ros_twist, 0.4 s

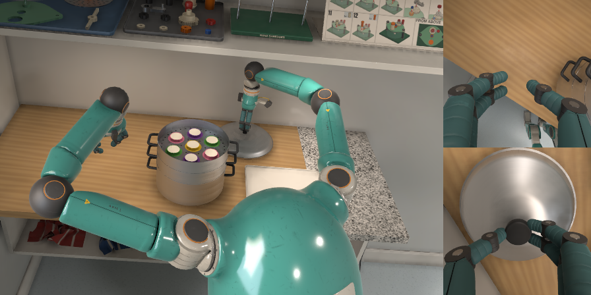R 634 -308 84, -1 -1 -100, -70 71 0, 27, tips 0 -22 144, 12 21 146, -12 22 146. L 526 280 239, 42 0 -91, -1 -100 0, 26, tips 0 22 146, 12 -21 147, -12 -21 147. Base. Camera -539 596 1097, 65 -45 -61, -50 -86 10

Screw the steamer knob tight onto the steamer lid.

right_twist: {linear: {x: 0.002, y: 0.000, z: -0.001}, angular: {x: -0.01, y: 0.00, z: -0.18}}
right_gripper: {position: 0.012}
right_thumb: {thumb_x: 0.000, thumb_y: 0.000, thumb_z: 0.000}
right_index: {index_x: 0.000, index_y: 0.000, index_z: 0.000}
right_middle: {middle_x: 0.000, middle_y: 0.000, middle_z: 0.000}
left_twist: {linear: {x: 0.000, y: 0.000, z: 0.000}, angular: {x: 0.00, y: 0.00, z: 0.00}}
left_gripper: {position: 0.026}
left_thumb: {thumb_x: 0.000, thumb_y: 0.000, thumb_z: 0.000}
left_index: {index_x: 0.000, index_y: 0.000, index_z: 0.000}
left_middle: {middle_x: 0.000, middle_y: 0.000, middle_z: 0.000}
cmd_vel: {linear: {x: 0.000, y: 0.000}, angular: {z: 0.000}}
